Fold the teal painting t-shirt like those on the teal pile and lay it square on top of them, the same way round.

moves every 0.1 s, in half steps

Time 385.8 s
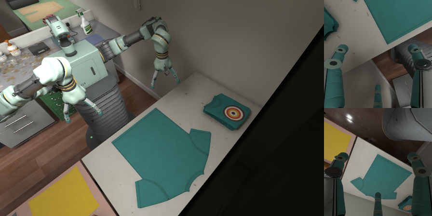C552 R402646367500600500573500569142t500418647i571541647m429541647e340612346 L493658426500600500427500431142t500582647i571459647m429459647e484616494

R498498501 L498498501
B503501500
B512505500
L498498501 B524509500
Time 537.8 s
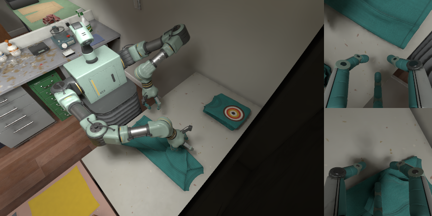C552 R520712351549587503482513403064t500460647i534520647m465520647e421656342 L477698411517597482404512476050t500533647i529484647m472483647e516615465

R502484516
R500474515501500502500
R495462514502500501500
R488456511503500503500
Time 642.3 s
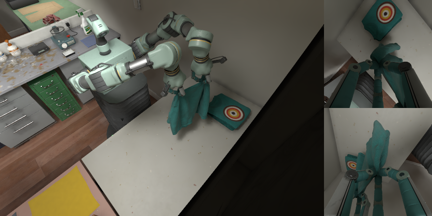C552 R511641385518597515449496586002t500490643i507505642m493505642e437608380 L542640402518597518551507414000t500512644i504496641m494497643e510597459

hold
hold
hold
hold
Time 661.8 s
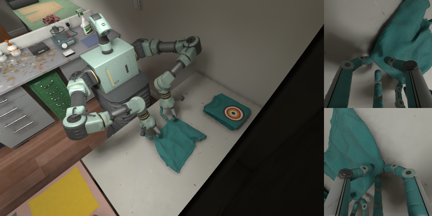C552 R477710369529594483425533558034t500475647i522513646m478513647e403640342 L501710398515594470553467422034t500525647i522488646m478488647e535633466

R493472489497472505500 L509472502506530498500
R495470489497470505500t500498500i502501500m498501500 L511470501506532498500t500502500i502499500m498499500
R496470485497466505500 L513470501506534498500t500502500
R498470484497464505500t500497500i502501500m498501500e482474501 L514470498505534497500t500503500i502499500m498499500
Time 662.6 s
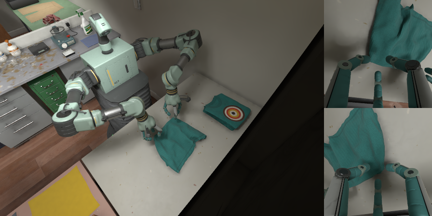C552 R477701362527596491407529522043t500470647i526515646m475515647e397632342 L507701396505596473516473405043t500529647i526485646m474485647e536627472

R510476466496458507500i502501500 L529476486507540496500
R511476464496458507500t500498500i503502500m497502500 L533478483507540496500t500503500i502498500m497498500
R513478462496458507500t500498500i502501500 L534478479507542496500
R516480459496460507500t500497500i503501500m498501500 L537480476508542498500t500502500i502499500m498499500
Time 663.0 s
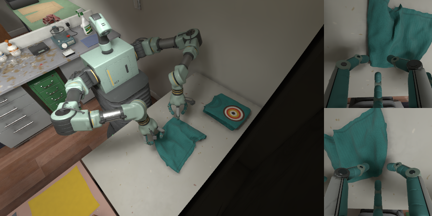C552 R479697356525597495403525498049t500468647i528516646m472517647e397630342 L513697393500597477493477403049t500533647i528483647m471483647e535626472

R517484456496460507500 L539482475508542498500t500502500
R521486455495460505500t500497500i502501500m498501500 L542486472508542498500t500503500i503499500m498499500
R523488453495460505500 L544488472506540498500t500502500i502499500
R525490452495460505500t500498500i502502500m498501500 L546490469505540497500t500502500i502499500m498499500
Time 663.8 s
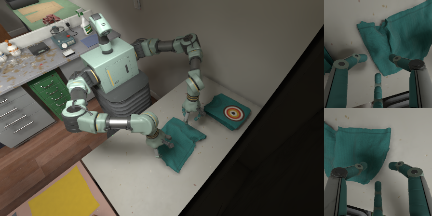C552 R488695339518598501412516454058t500463647i532518647m468519647e406630345 L528695382494599486450485415058t500537647i532482647m468482647e531627462

R527498452497468505500 L545498467505532497500
R525500454495470503500t500498500i502501500m498501500 L543500468505530497500t500502500i502499500m498499500
R524500457495472503500 L539500469503528497500
R522500459497476503500i501501500 L538502471503524497500
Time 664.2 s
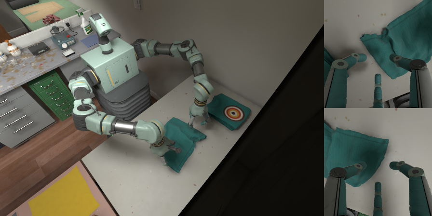C552 R492695331515599502421513440062t500461647i534519647m466519647e414632348 L536695376493599491435488425062t500539647i534481647m466481647e527630453

R523500463497478503500 L533502475503522497500t500501500
R519500468497482503500 L529502478504520499500
R513502480497486503500 L519500487
L509498494
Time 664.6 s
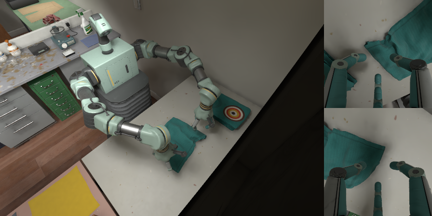C552 R496696325513599502428511432063t500461647i534520647m466520647e422634352 L541696372492599493428490432063t500540647i534480647m466480647e521634444

R500498500
hold
hold
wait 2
L497498505
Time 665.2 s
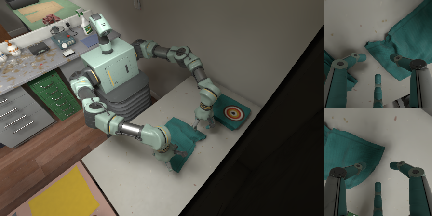C552 R496696325513599502428510431063t500461647i534520647m466520647e423635352 L541696372492599493428490432063t500540647i534480647m466480647e521634443

L496498507
hold
hold
hold
hold
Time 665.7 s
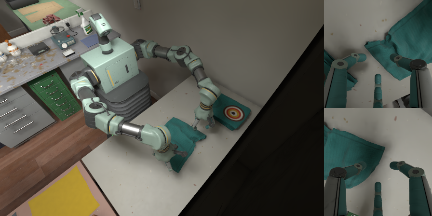C552 R496696325513599502428510431063t500461647i534520647m466520647e423635352 L541696373492599493428490432063t500540647i534480647m466480647e521634444

B502500500
B507500500
B511500500
B510500500
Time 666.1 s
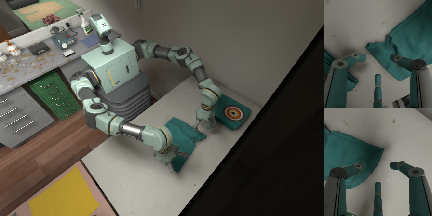C552 R498696323513599502428510431063t500461647i534520647m466520647e425635351 L543696371492599493428490432063t500540647i534480647m466480647e523634442

hold
hold
hold
hold
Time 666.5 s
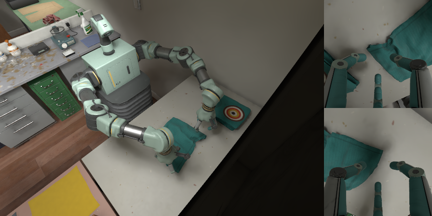C552 R498695323513599502428510431063t500461647i534520647m466520647e425634349 L543695370493599493428490432063t500540647i534480647m466480647e524633442

hold
hold
hold
hold
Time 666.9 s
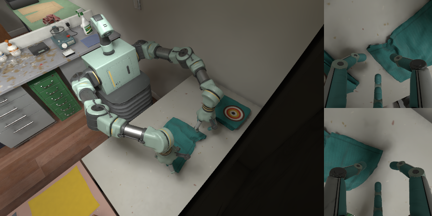C552 R498696323512599502428510431063t500461647i534520647m466520647e425635350 L543696370492599493428490432063t500540647i534480647m466480647e524634441

hold
hold
hold
hold
R501506502 L497508505
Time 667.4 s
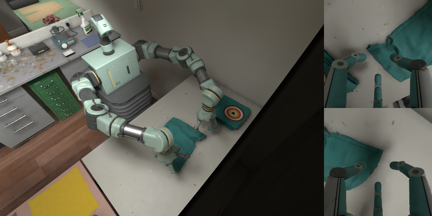C552 R498696323513599502428510431063t500461647i534520647m466520647e425635350 L543696370492599493428490432063t500540647i534480647m466480647e524634441

R502514501499500502500 L498516509
R506526500 L501528512501500498500
R508532498t500501500i499499500m501499500 L501534512t500499500
R510538497497500503500 L501540512501500498500
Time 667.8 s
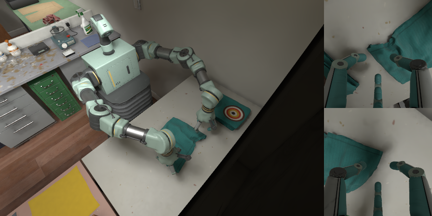C552 R499700322511599502428509431063t500461647i534520647m466520647e428637351 L544700371493600494428491432063t500540647i534480647m466480647e525635442

R508540498497500503500 L501544512
R508544500497500505500t500501500i499499500 L504546514501500498500
R508544500497500505500t500502500m502499500 L504546515
R508546500t500505499i495497499m506497499 L502546514503500497500
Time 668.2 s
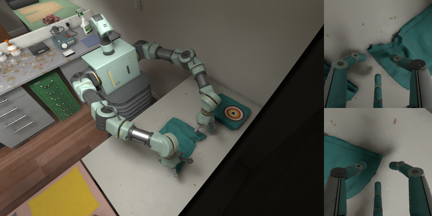C552 R501707321509600500428507431060t500462647i533519647m467519647e432643353 L544708373494600495428492431062t500539647i534480647m466480647e527639444

R507544502497500503500t500501500i499500500m502499500 L501544512t500499500i499500500m501500500
R505542503497500503500i499500500 L501540510503500497500
R503536505497500503500t500499500 L501536510
R502532506 L501530510
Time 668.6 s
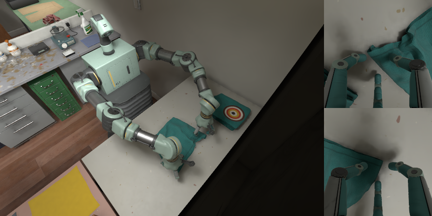C552 R503715321507600499428504431056t500464647i531518646m470517647e436648355 L545716374495600496427494431061t500538647i533480647m467480647e528643444

R500526506499500502500 L500524508
R497516505 L500514506
L499506504
hold
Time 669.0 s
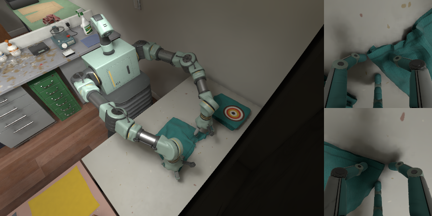C552 R504718321506600498428503431056t500464647i531518646m469517647e438651357 L545719375496600496427494431061t500538647i533480647m467481647e529645444

Rm499501500
hold
Rm500501500 Lt500499500i500501500m501501500
R497502505498500501500t500506498i493496498m508496498 L498500501501500498500t500495499i495503499m506503499
Rt500513497i484490495m516491495 L496500501t500490498i488507497m512507497
Rt500522493i473484488m527484488 L496500499501500498500t500482495i478512493m522512492
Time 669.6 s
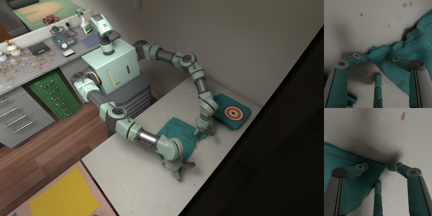C552 R504719321505600498428502431043t500469645i525515645m476514645e439651357 L545719375496600497427495431051t500534646i529483646m471484646e528645444

R497498505t500526489i470482482m530482482 L496498499t500482494i478513491m522513491
Rt500518493i480489490m520489490 L494496500t500489497i488507496m513507496
Rt500507499i494497499m507497499 Lt500496500i497502500m503502500
R496496507t500500502i500501503m499501503 L494496502t500503503i505497504m495497504
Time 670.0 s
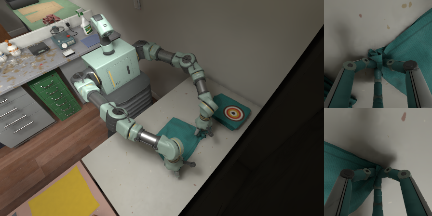C552 R504719322505600498428502431001t500487641i506503637m495502637e439651357 L545719375497600498427496431012t500518642i511494640m490494640e528645443

Rt500493504i510506507m490507507 L496498501498500501500t500507503i510494505m490494505
R497498505t500488504i516510508m483511509 L496498499t500510504i512493506m487493506
R497498505t500472507i514508507 Lt500506503i508495504m491495504
Rt500459503m491505504 L494498502
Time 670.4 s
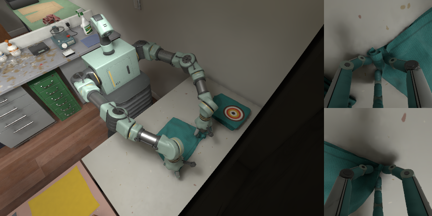C552 R504719322505600497428502431029t500475646i519511645m482511645e439651358 L545719374497600497427495431034t500526646i521488646m479488646e528645443

R496500507t500468501i502501501m498501501 L494498502m499499501
Rt500483499 Lt500494498i493504497m507504497
R498502507t500502499i498499500m502499500 L496500499499500502500t500488495i485509493m515509493
R498502507t500510499 Lt500481491i476514486m524514486
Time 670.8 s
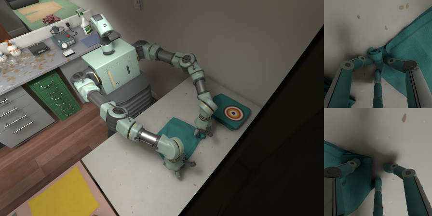C552 R504719322505600498428502431052t500447647i521512646m479512646e440651358 L544719374496600497427495431024t500521645i516490644m484490644e528645443

Rt500511500i497498501m503498501 L496498501t500478488i473516482m527516482
R498502507t500512500i498499500 L496498501t500483492i481512487m520511487
R498502507501500498500t500512500i497498500m503497501 L496498501498500501500i483510489m517509489
R498504507t500512500 L496498499m517510489
